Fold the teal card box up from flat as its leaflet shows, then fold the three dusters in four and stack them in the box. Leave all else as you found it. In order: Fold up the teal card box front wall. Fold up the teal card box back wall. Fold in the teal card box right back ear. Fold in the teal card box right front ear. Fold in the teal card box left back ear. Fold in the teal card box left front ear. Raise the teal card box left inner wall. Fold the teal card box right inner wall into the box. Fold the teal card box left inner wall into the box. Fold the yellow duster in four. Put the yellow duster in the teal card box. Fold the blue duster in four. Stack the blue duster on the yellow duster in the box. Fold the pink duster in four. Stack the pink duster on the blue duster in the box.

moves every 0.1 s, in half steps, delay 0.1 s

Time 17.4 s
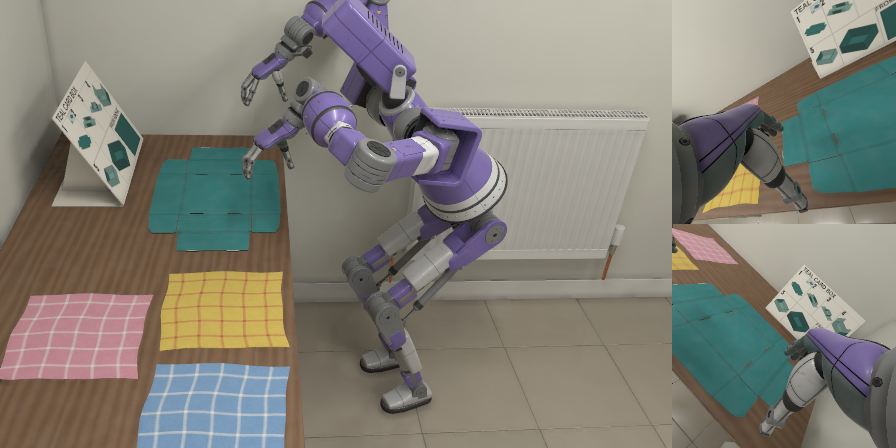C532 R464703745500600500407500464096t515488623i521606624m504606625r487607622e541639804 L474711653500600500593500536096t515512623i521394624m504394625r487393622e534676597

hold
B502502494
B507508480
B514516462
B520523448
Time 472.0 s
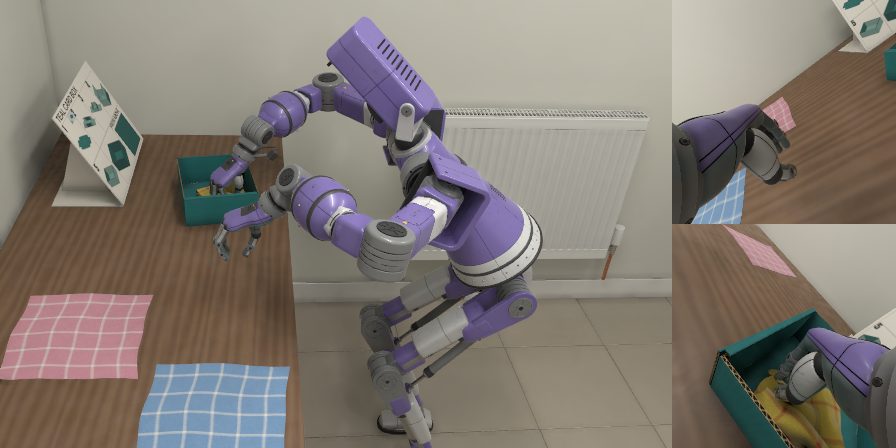C532 R445752672501600501419501441006t514530625i521549625m504553626r488550622e511694743 L462723577486599498599514509027t515474624i521432625m504432626r487432621e538679519

Rm500494500
Rt502513497i499494498m500498498r500499500
Rt503526492i498488495m500495496
Rt505536485i497482491m501492494
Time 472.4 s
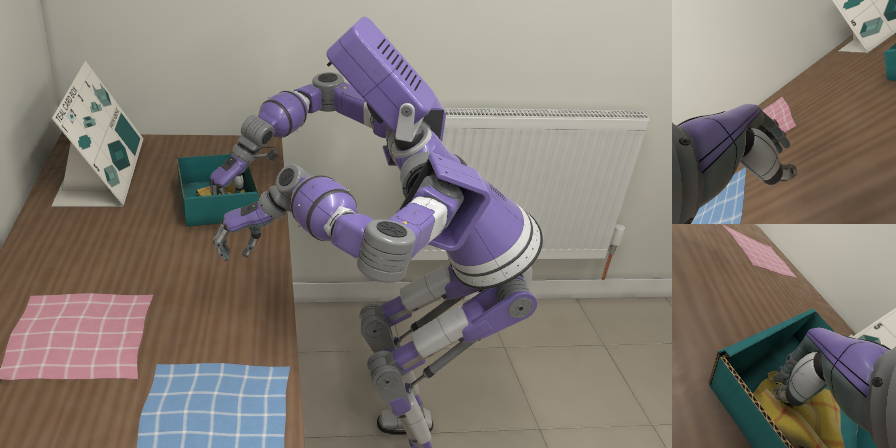C532 R445752672501600501419501441003t513531624i521547625m504550625r488547621e511694743 L462723577486599498599514509027t515474624i521432625m504432626r487432621e538679519

hold
R502508501t505534485
hold
Rt505534485m500490495
hold
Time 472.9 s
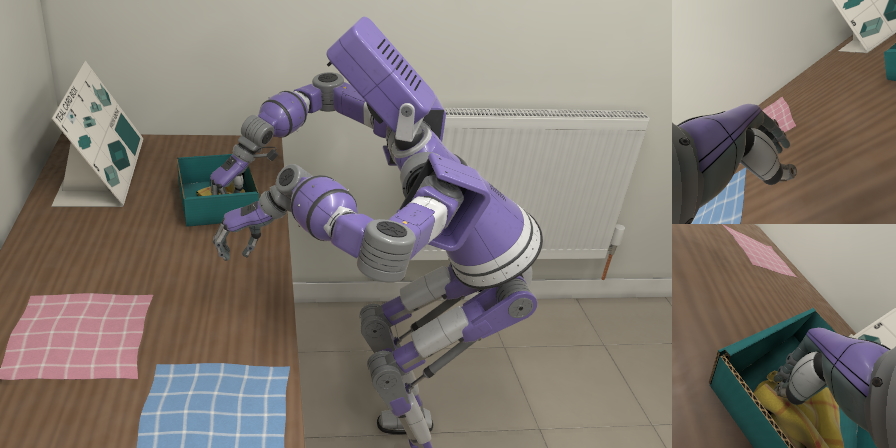C532 R445752672501600501419501441001t514533624i521547625m505550625r487547622e511694743 L462723577486599498599514509027t515474624i521432625m504432626r487432621e538679519

hold
R502496501498498499500
R503484502
R502468504t505534485
R499454504499500502500m500489494
R497448508497502500500
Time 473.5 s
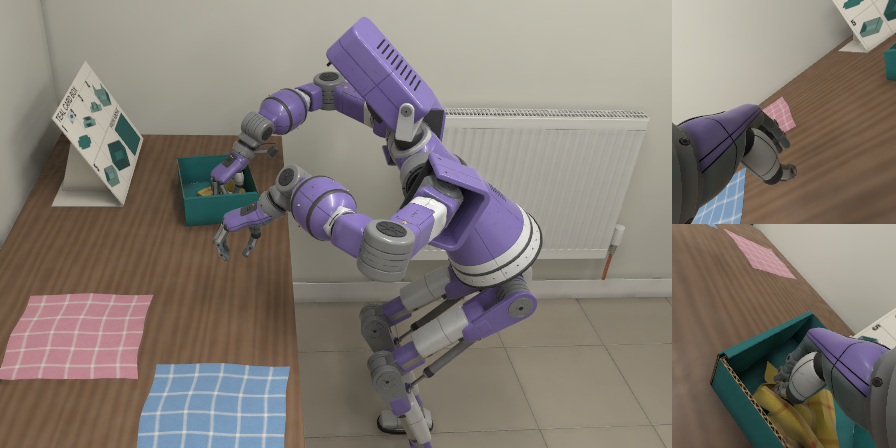C532 R445747672501600501420501440001t514533624i521547625m505551626r487547622e512692744 L462723577486599498599514509027t515474624i521432625m504432626r487432621e538679519

R492448514500504500500t505534485
R487452518500506500500
R483450520500506500500
R483452522500506500500e505478504
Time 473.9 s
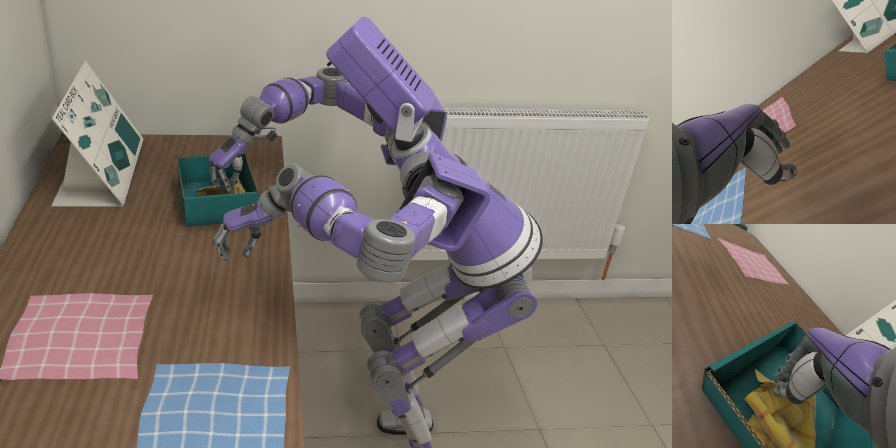C532 R443736675501600500418500443001t514533624i521547625m505551626r487548622e513689745 L462723577486599498599514509027t515474624i521432625m504432626r487432621e538679519

R483452522500504500500
R485452524500506500500
R486452522500508500500
R487452520500508500500
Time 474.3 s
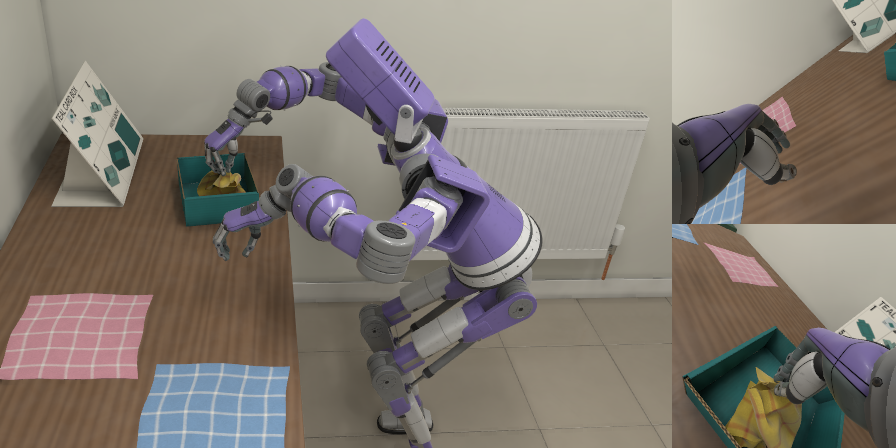C532 R440726680501600500416500446001t514533624i521547625m505551626r487548622e513685745 L462723577486599498599514509027t515474624i521432625m504432626r487432621e538679519

R487452520501508498500
R486452519500510500500
R488452519500510500500
R487450520502510501500
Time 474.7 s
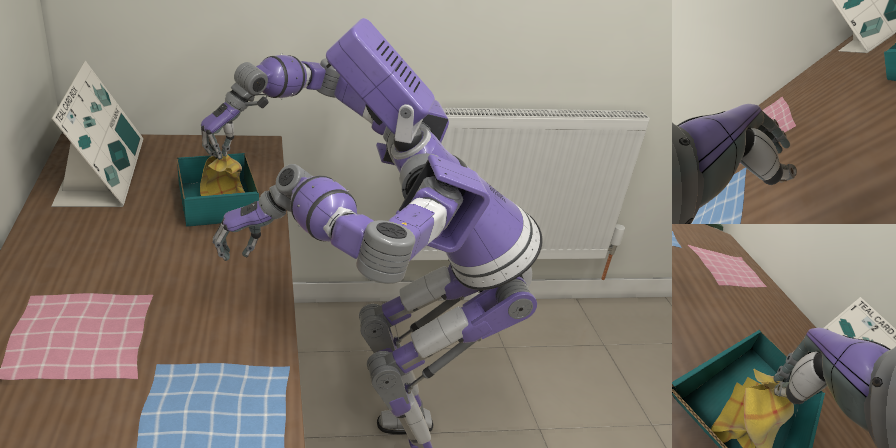C532 R437716684501600499412500452001t513533624i521547625m505551626r487548622e513682744 L462723577486599498599514509027t515474624i521432625m504432626r487432621e538679519

R488454519502508501500
R491462516500506500500e501478496
R493472512500506500500e498484496
R497484508e501490498
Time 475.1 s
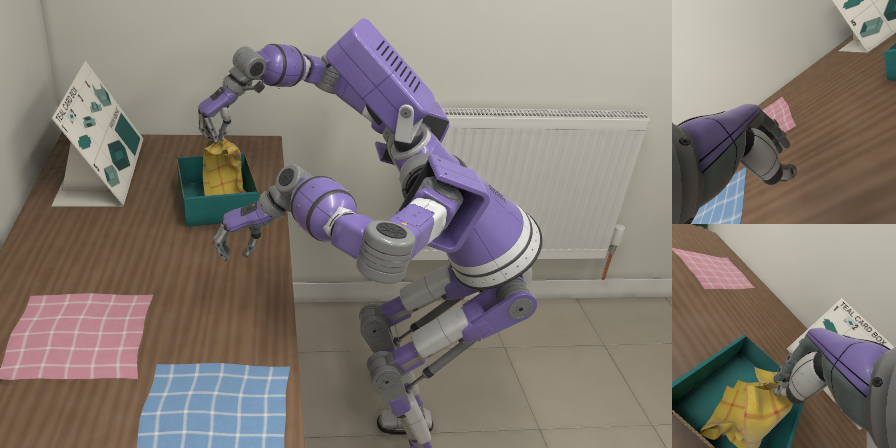C532 R435707688501600499410500457001t513533624i521547625m505551626r487548622e513679744 L462724577486599498599514509027t515474624i521432625m504432626r487432621e538679519

Re500498500
R500502500
hold
hold
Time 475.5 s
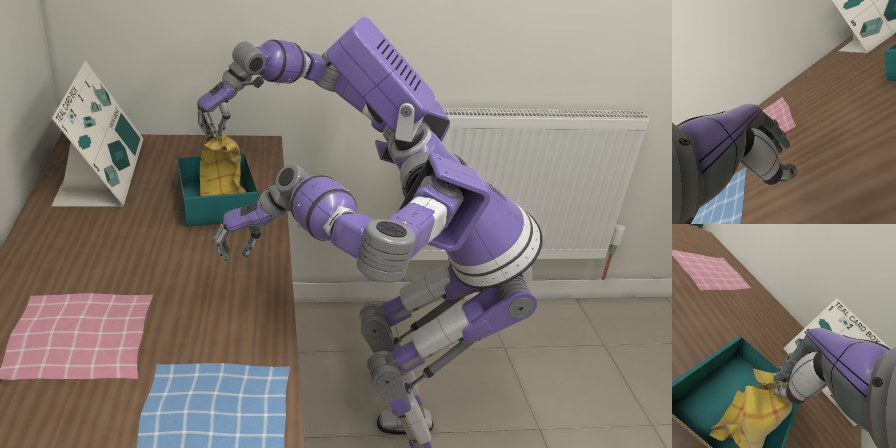C532 R435706688501600500409500458001t513533624i521547625m505551626r487548622e513678743 L462723577486599498599514509027t515474624i521432625m504432626r487432621e538679519

hold
hold
R500484500500502500500 L501498498
R503466500500504500500 L501498496
R505448496500506500500 L502498491
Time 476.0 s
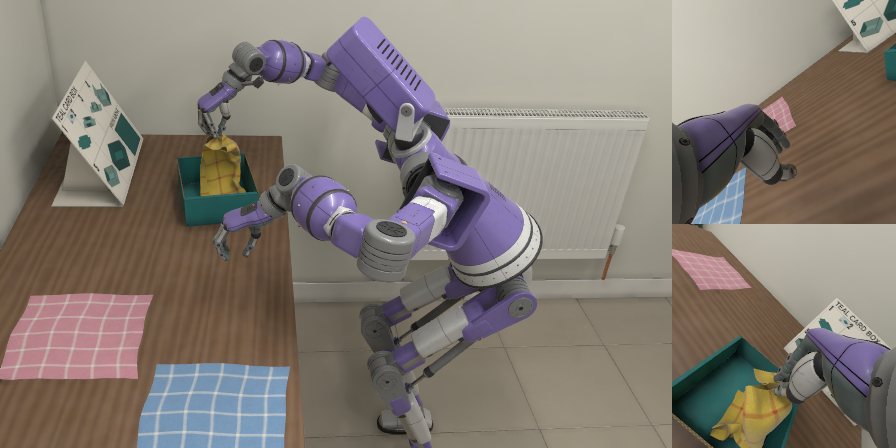C532 R435704689500600500409500459001t513533624i521547625m505551626r487548622e512677743 L462723577486599498599514509027t515474624i521432625m504432626r487432621e539679519

R508438496500508500500 L501498488
R509434494500510500500 L502498487
R510436493500512500500 L502496484
R510442490502510501500 L503496482
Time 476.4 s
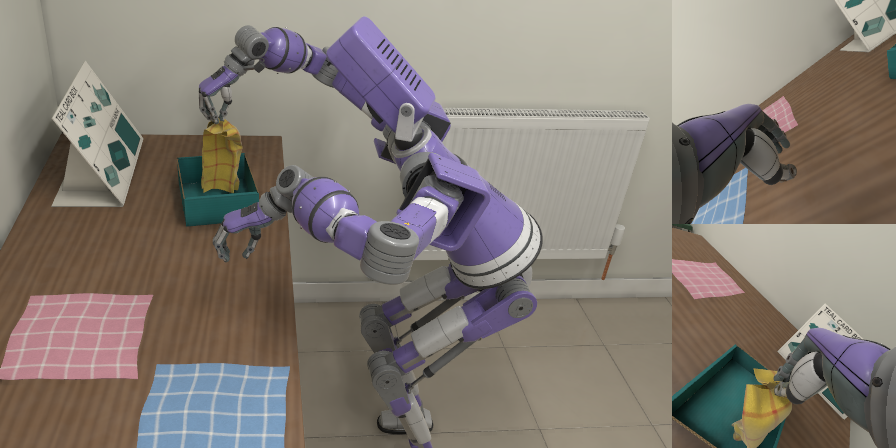C532 R436691687500600499406500465001t513533624i521547625m505551626r487548622e511672740 L462723575486599498599514509027t515474624i521432625m504432626r487432621e541679518

R511444488502510501500 L503496480
R513448482501510498500 L504498478
R515450474500510500500 L504496475
R517452460500508500500e482480471 L503496472
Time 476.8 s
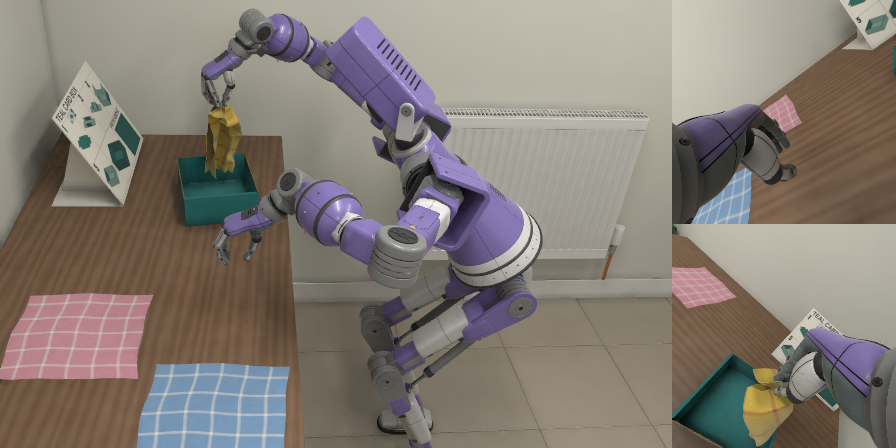C532 R439679684501600500404500472001t513533624i521547625m505551626r487548622e510666736 L463722570486599498599514509027t515474624i521432625m504432626r487432621e545681516

R520456450500508500500e475482464 L503496470
R520464443500510500500e478482463 L505496466
R522476441500510500500 L505496466
R523488440500510500500 L505496466
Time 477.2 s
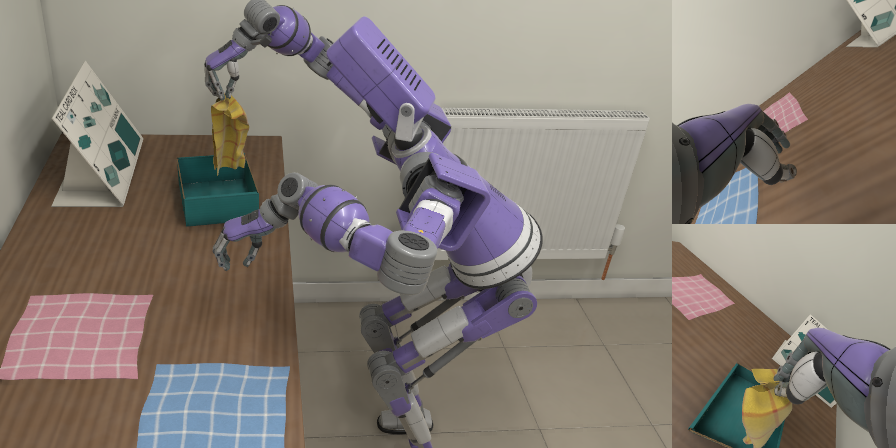C532 R443671674500600500402500478001t513533624i521547625m505551626r487548622e505662729 L464721564486599498599514509027t515474624i521432625m504432626r487432621e550683514

R523496440500508500500 L505496466
R523504440501508498500 L505496464
R522508437500508500500 L506496462
R520512437500508500500 L506498462
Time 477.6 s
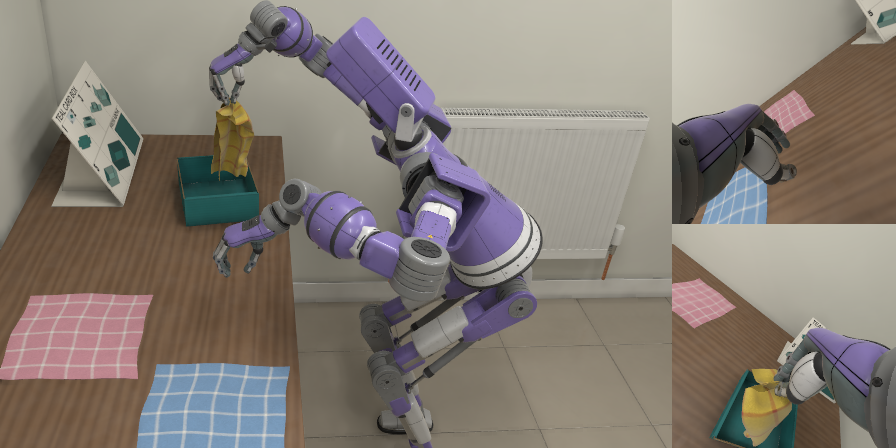C532 R448671661501600500401501485001t513533624i521547625m505551626r487548622e502659722 L465720556486599498599514509027t515474624i521432625m504432626r487432621e556685512

R519514442500508500500e488484466 L506498465
R515518446500506500500e490486470 L505498466
R513524452500504500500 L505498466
R508536459 L504500468
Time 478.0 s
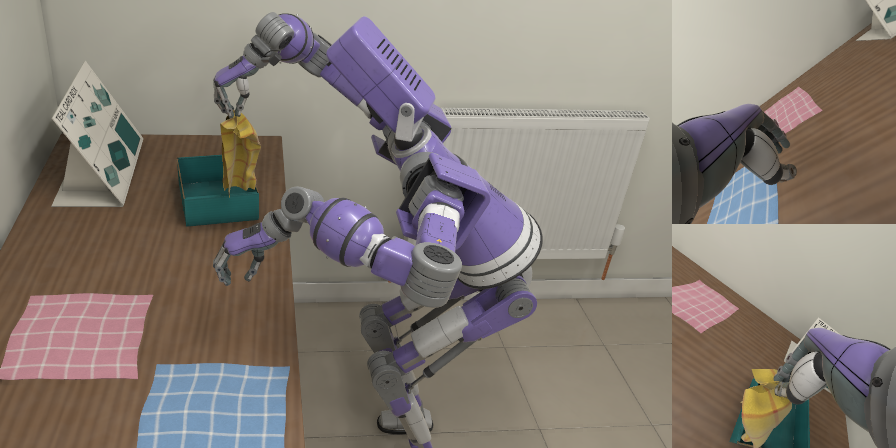C532 R452674649500600500401500490001t513533624i521547625m505551626r487548622e500657716 L466720549486599498599514509027t515474624i521432625m504432626r487432621e561686511

R509548462 L506500469
R506556465 L506500469
R506558465 L504500471
R506558462 L504500471
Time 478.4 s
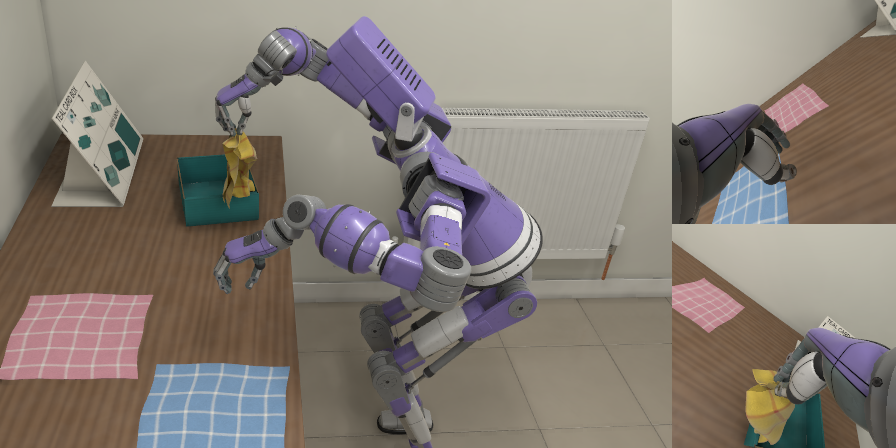C532 R453682642500600500400500490001t513533624i521547625m505551626r487548622e497660713 L467720543486599498599514509027t515474624i521432625m504432626r487432621e564687511

R506554459e485512476 L504500471
R504548455 L505500474
R505544454 L504500475
R504544455 L504500475
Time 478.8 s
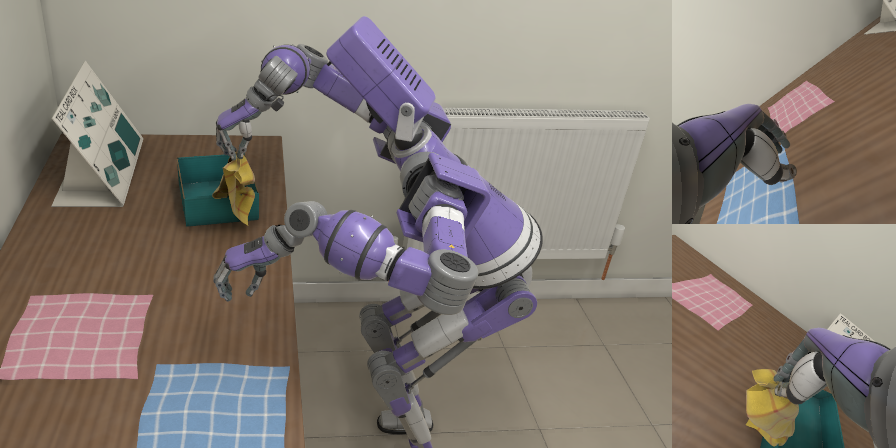C532 R454695632500600500400500490001t513533624i521547625m505551626r487548622e493664707 L468720537486599498599514509027t515474624i521432625m504432626r487432621e568689510

R505544454 L504500475
R503542452 L504500475
R505540454 L502500477
R506544452e488510459 L502500477
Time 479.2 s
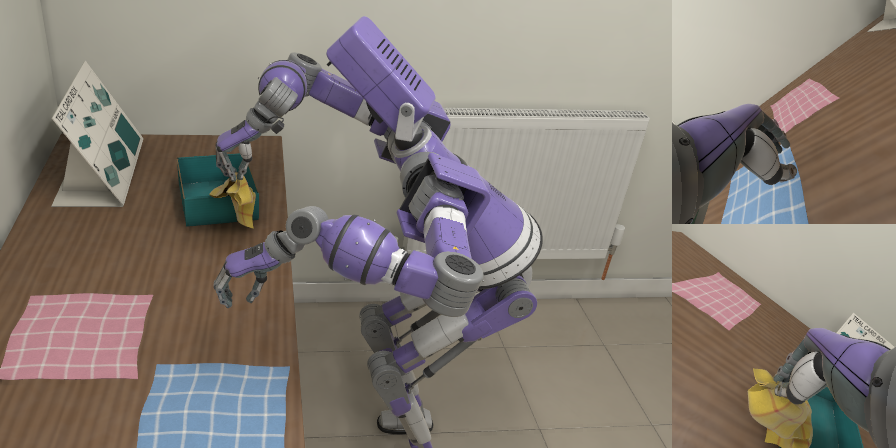C532 R455704623500600500400500490001t513533624i521547625m505551626r487548622e489667699 L469720531486599498599514509027t515474624i521432625m504432626r487432621e570690510

R504544451 L504500478
R503542452 L505500476
R506542452 L505500476
R505540454 L504500478
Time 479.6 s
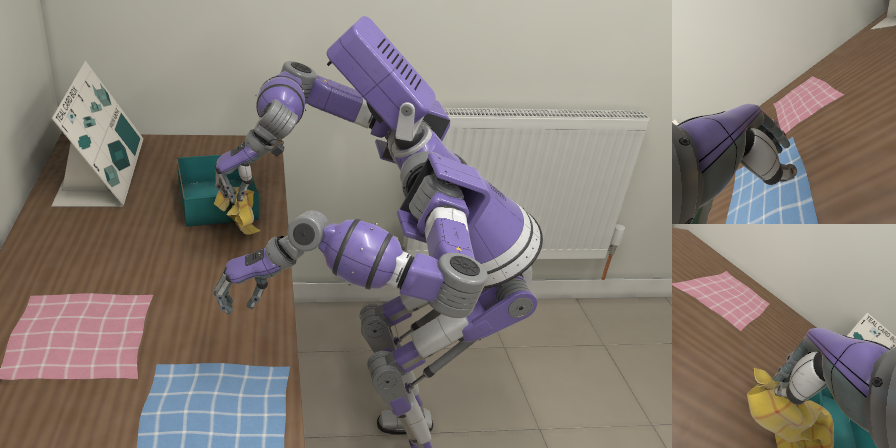C532 R456712614501600500400501490001t513533624i521547625m505551626r487548622e488669692 L470720527486599498599514509027t515474624i521432625m504432626r487432621e571690510

R504542451 L504500478
R504542451 L504500478
R504542451e498516456 L504500478
R503540452 L504500478
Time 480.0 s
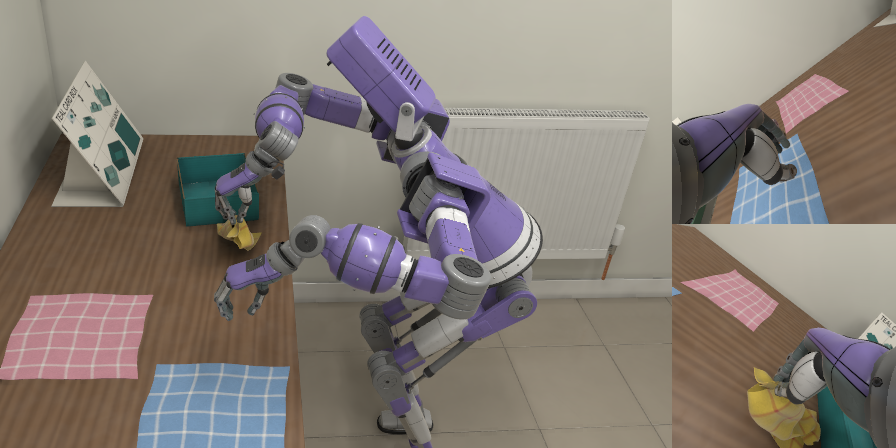C532 R457721603501600500400501490001t513533624i521547625m505551626r487548622e486674682 L471720523486599498599514509027t515474624i521432625m504432626r487432621e573691510

R505540454 L506500479
R506542452 L504500481
R504542451 L503500480
R504542451e504540455 L504500478
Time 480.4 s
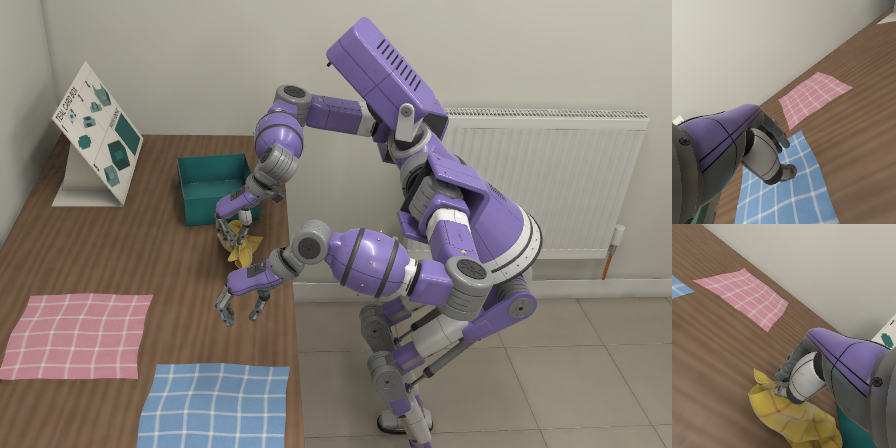C532 R458731592501600500400501490001t513533624i521547625m505551626r487548622e486679669 L472720518486599498599514509027t515474624i521432625m504432626r487432621e575692510

R504542451e506546449 L504500478
R506544452e508546449 L504500478
R504542451e512550451 L504500478
R504540451 L504500478
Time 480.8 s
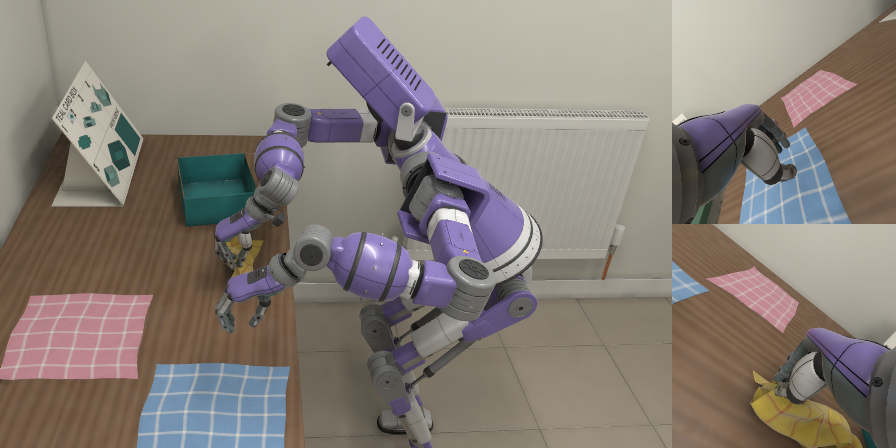C532 R459740582501600501400501490001t513533624i521547625m505551626r487548622e488689659 L473720513486599498599514509027t515474624i521432625m504432626r487432621e576692510

R504538451 L504498481
R505536446 L505500484
R505532446 L505500484
R505524456 L502500487
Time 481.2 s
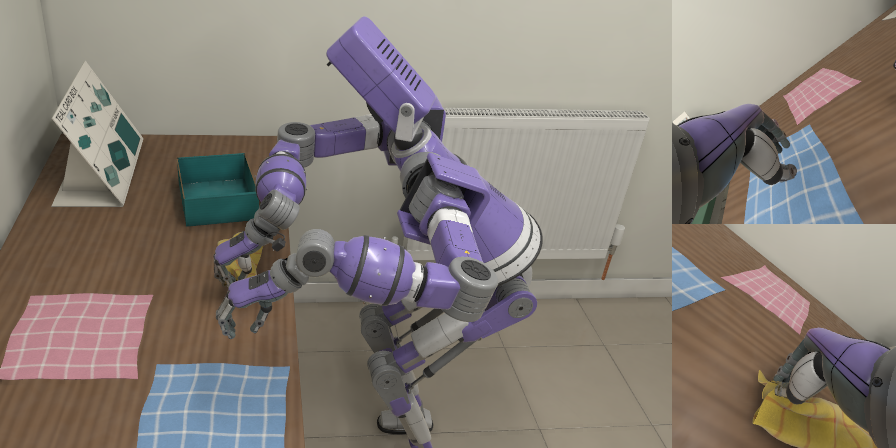C532 R460747572501600501400501490001t513533624i521547625m505551626r487548622e492694650 L473720510486599498599514509027t515474624i521432625m504432626r487432621e577692510

R504518468e520528467 L502500491
R500508483
L501500498
hold
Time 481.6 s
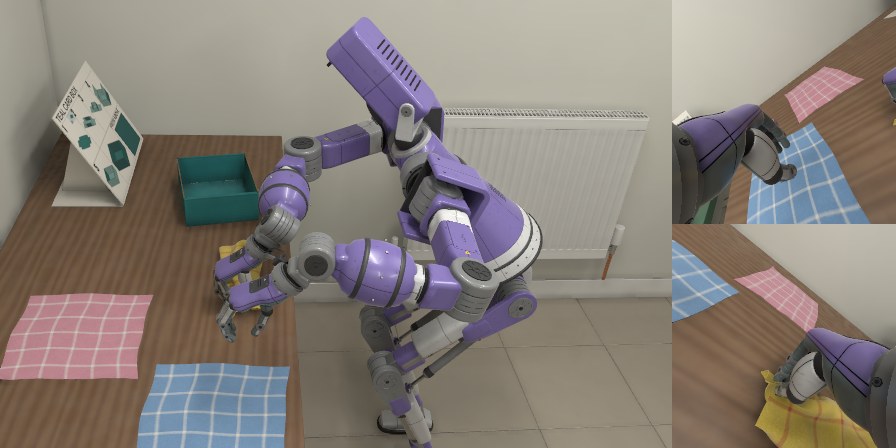C532 R461751565501600500400501490001t513533624i521547625m505551626r487548622e496698643 L474720508486599498599514509027t515474624i521432625m504432626r487432621e577692510

hold
R500488507 L499500502
R498476519500502500500 L499500504
R497460530 L498500509
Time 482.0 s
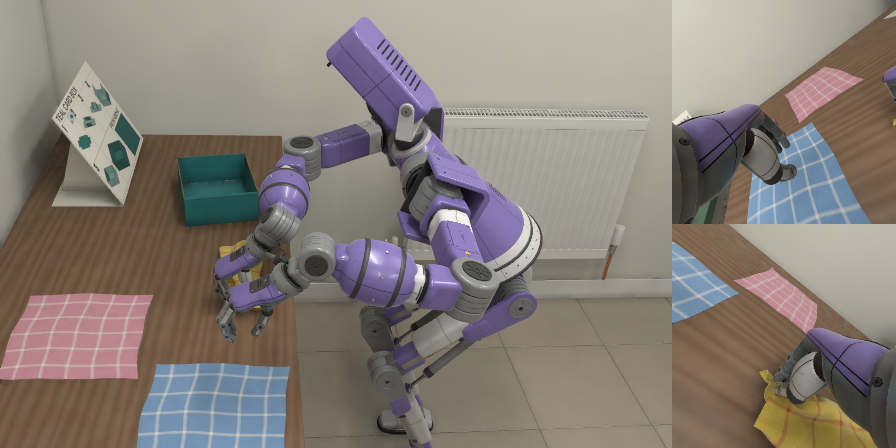C532 R461748567500600500400500491001t513533624i521547625m505551626r487548622e495697645 L474720508486599498599514509027t515474624i521432625m504432626r487432621e577692510

R498450536 L499500512
R497444540499500502500 L500500513
R496444539 L500500513
R494444541 L499500514
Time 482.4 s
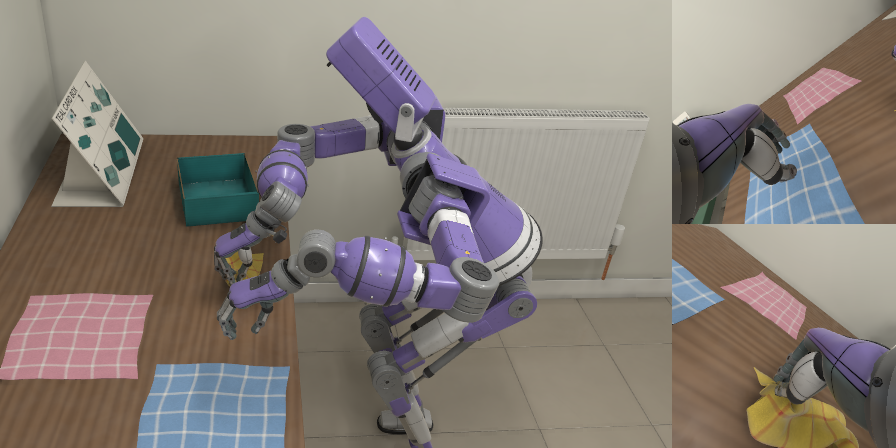C532 R460737575499600499400499491001t513533624i521547625m505551626r487548622e490692654 L474720510486599498599514509027t515474624i521432625m504432626r487432621e577692510

R496444542501500498500e487454538 L501500516
R496444542e490440540 L501500518
R497446540e493448540 L502500517
R496446539e496448535 L502500517
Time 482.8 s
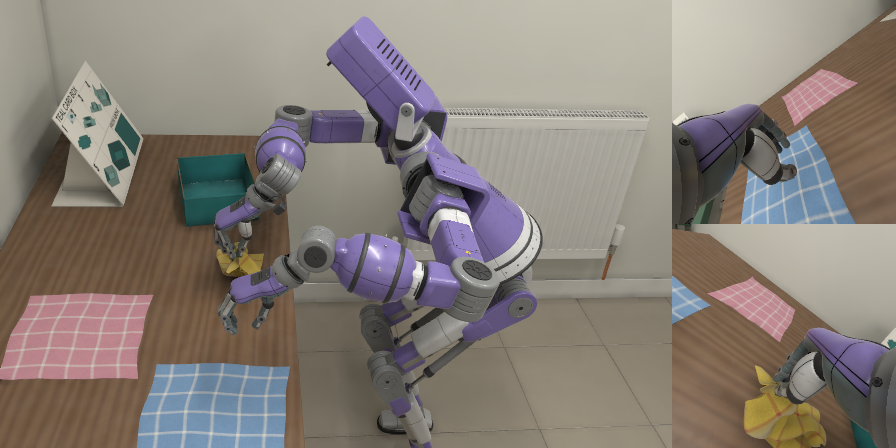C532 R459725584499600499400499491001t513533624i521547625m505551626r487548622e488682662 L474720514486599498599514509027t515474624i521432625m504432626r487432621e577692510

R496444539e500450537 L500500517e503498500
R497440538e501456536 L500500520e500502500
R498442536 L502502521e497504500
R498440533 L502498521e498502499
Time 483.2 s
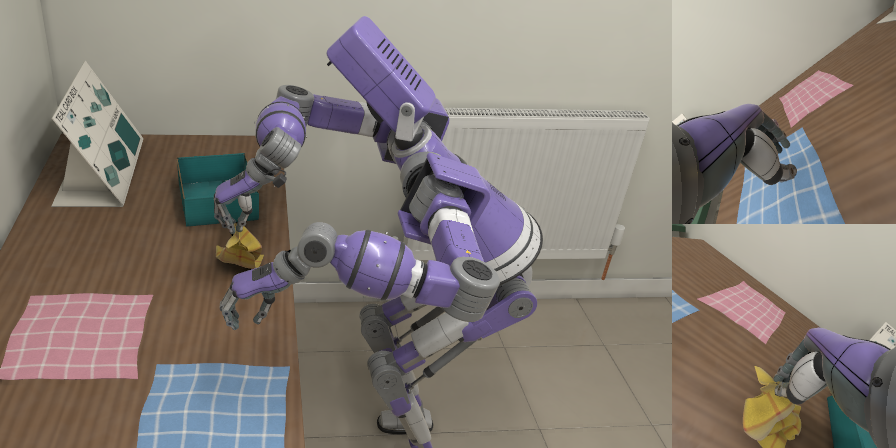C532 R458713592500600499400500491001t513533624i521547625m505551626r487548622e488673670 L474720518486599498599514509027t515474624i521432625m504432626r487432621e577692510

R496438532 L502498521
R496440532 L502500524
R496438532 L501500526
R497438530 L501500526
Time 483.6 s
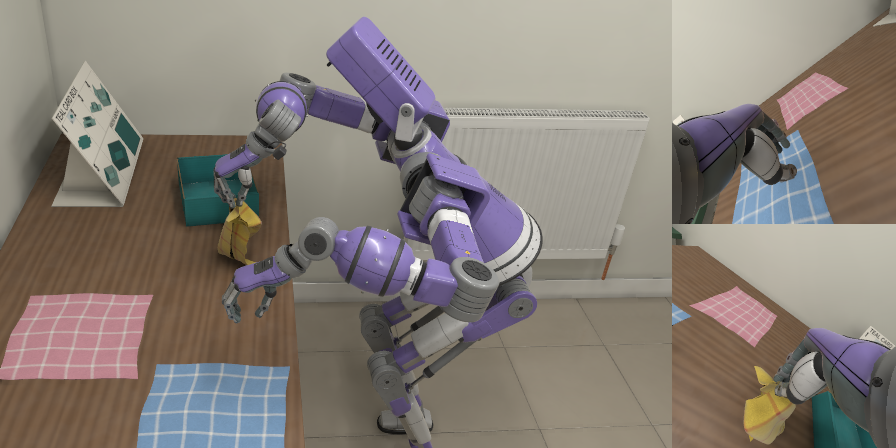C532 R458702598500600499400500491001t513533624i521547625m505551626r487548622e488669674 L475720522486599498599514509027t515474624i521432625m504432626r487432621e577692510

R498438529 L501500526
R497438528e511466518 L501500526
R497440528 L499500524
R496448522 L497500520
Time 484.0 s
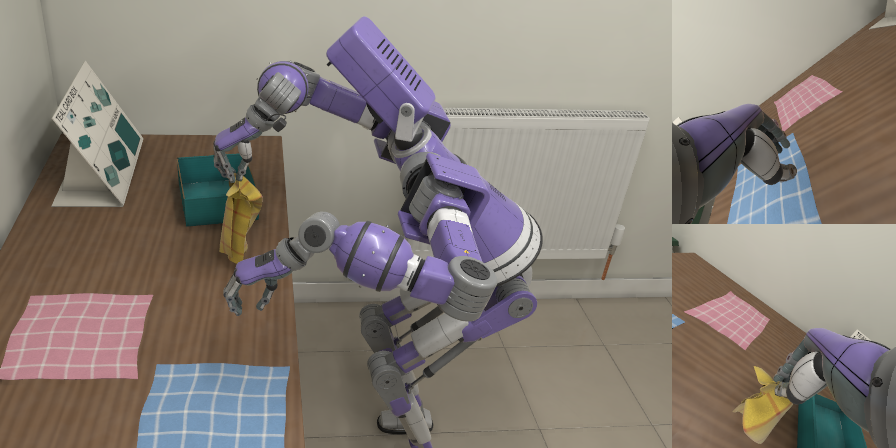C532 R457687604500600499400500491000t513533624i521547625m505551626r487548622e491661679 L474720528486599498599514509027t515474624i521432625m504432626r487432621e576691510

R499464514 L498502516
R501480506
R500494503
hold
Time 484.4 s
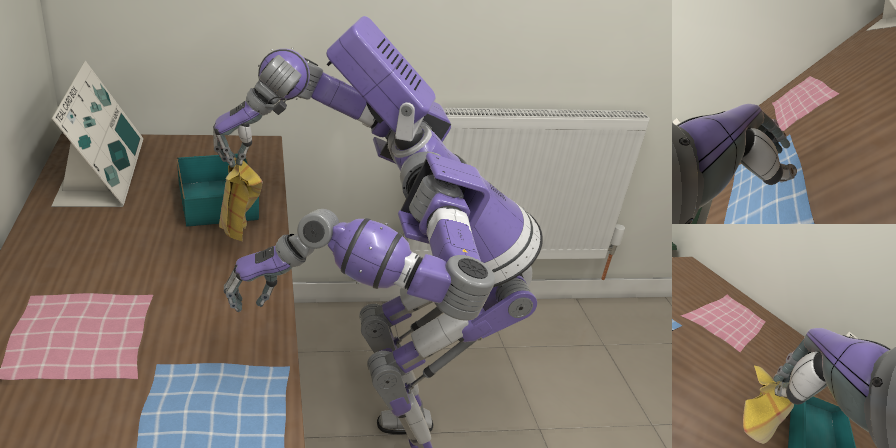C532 R457682606500600500400500491000t513533624i521547625m505551626r487548622e491659680 L474720530486599498599514509027t515474624i521432625m504432626r487432621e575691510

hold
hold
hold
hold
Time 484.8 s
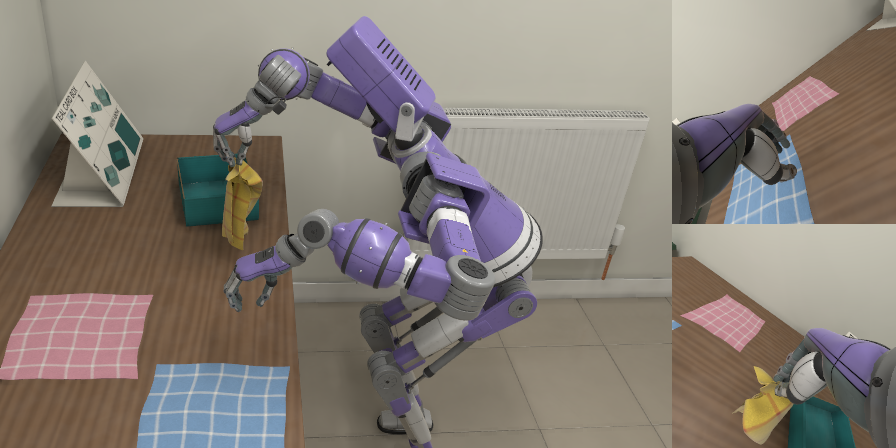C532 R457682607500600500400500491000t513533624i521547625m505551626r487548622e491659680 L474720530486599498599514509027t515474624i521432625m504432626r487432621e575691510

hold
hold
hold
hold
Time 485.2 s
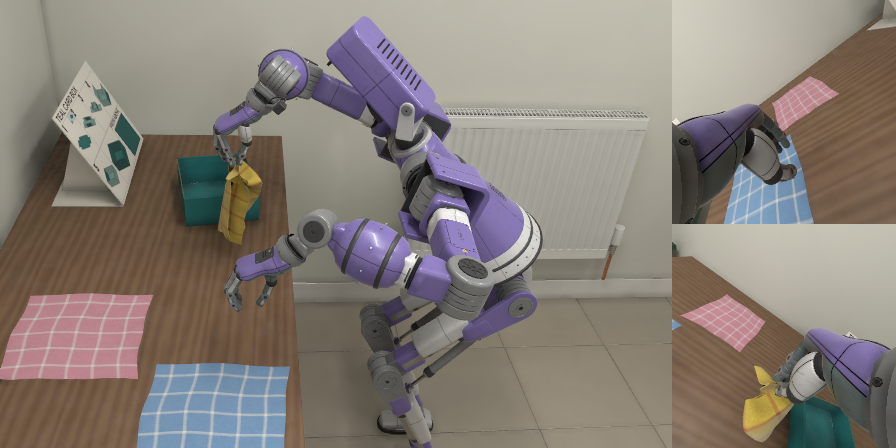C532 R457682606500600500400500491000t513533624i521547625m505551626r487548622e491659680 L474720530486599498599514509027t515474624i521432625m504432626r487432621e575691510

hold
hold
hold
hold
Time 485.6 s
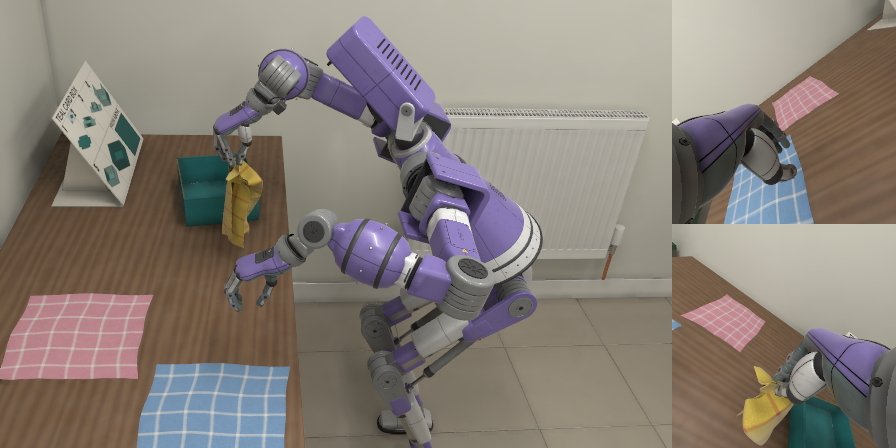C532 R457682606500600500400500491000t513533624i521547625m505551626r487548622e491659680 L474720530486599498599514509027t515474624i521432625m504432626r487432621e575691510

R504498488 L500498497
R511498476 L501498496
R519496462 L501500488
R525496454 L502500484
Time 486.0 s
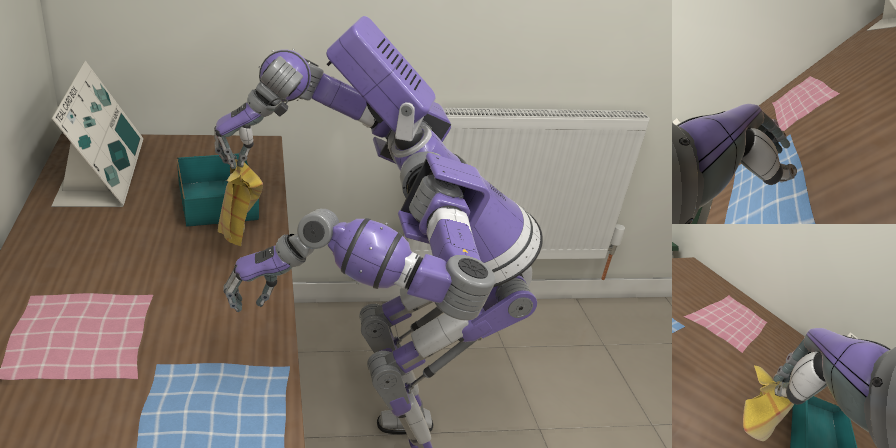C532 R458682603500600500400500491000t513533624i521547625m505551626r487548622e492659678 L474720530486599498599514509027t515474624i521432625m504432626r487432621e575691510

R530498447e515486454 L502500481
R528498449e521478456 L502500484502500501500
R528498449e525474456 L503500482
R530498450e528472459 L503498480
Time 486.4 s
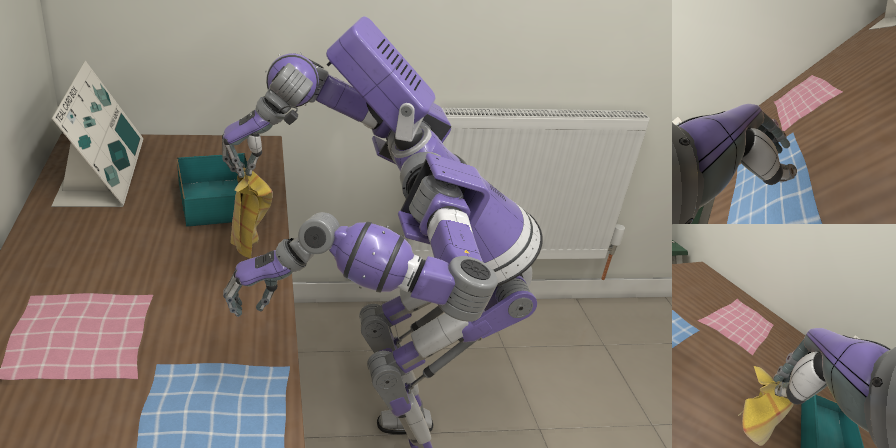C532 R465682591500600500400500491000t513533624i521547625m505551626r487548622e496654666 L475720525486599499599514509027t515474624i521432625m504432626r487432621e577692510

R531500448e530474457 L501498478
R532502447e527484450 L502500477
R535506444e525494446 L502500471
R539508442e525502444 L502500467
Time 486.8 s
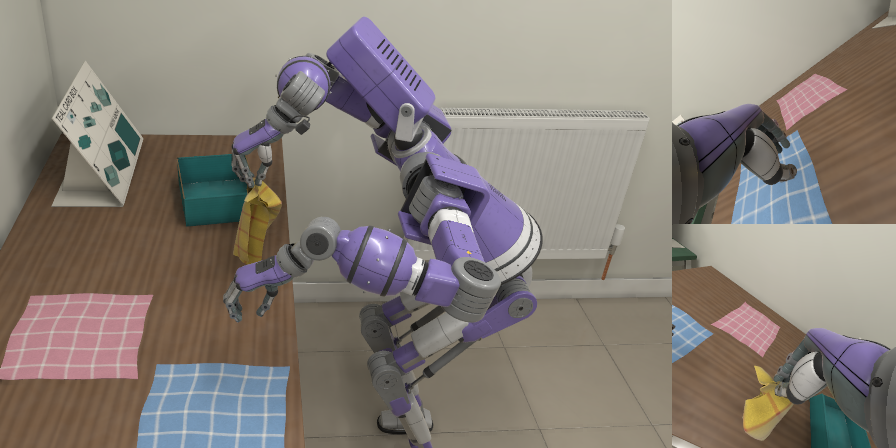C532 R472682580500600500400500491000t513533624i521547625m505551626r487548622e502651656 L475719520486599499599514509027t515474624i521432625m504432626r487432621e578692510

R538512443e521512446 L502500467
R533514452e513520452 L504500471
R521520468500498500500e507516470 L502500481
R506522489e499506494 L500502490
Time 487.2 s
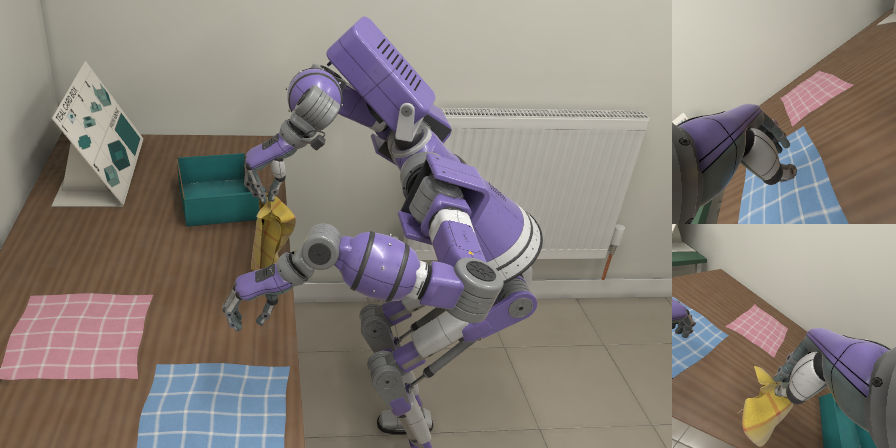C532 R479685570500600500400500490000t513533624i521547625m505551626r487548622e505654647 L476720514486599499599514509027t515474624i521432625m504432626r487432621e579693511

R489528512500496500500e487500520 L500500497
R478532526e475506536
R470540537500496500500e468512546
R466542542500494500500
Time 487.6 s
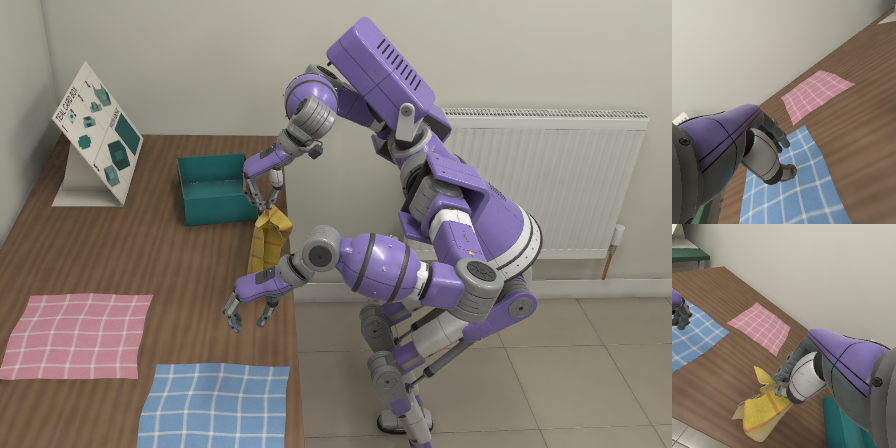C532 R475692574500600500401500488000t513533624i521547625m505551626r487548622e501655653 L476720514486599499599514509027t515474624i521432625m504432626r487432621e579693511

R468542543 L499500502
R472540541500496500500 L499500504
R477538538500496500500 L500500510
R477540540501496498500 L501500516
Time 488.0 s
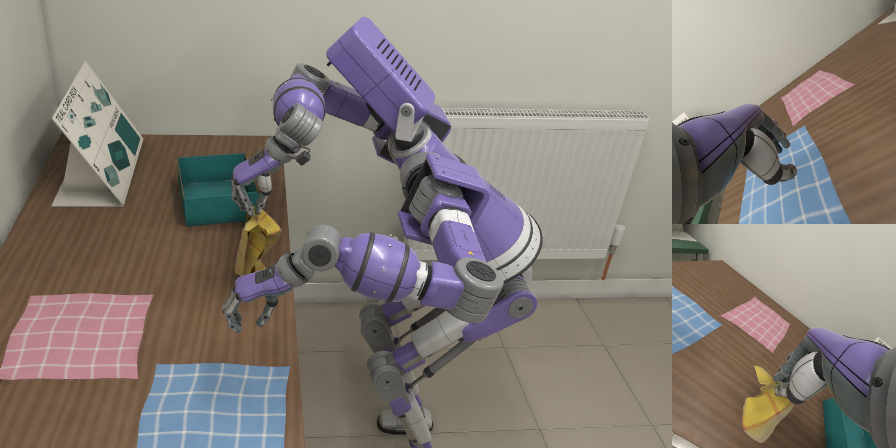C532 R469701583500600500401500484000t513533624i521547625m505551626r487548622e494659663 L476720515486599499599514509027t515474624i521432625m504432626r487432621e579693511

R478538539 L500500520
R478536539500498500500 L501500526
R480538540500496500500 L500500530
R482538541 L500500533
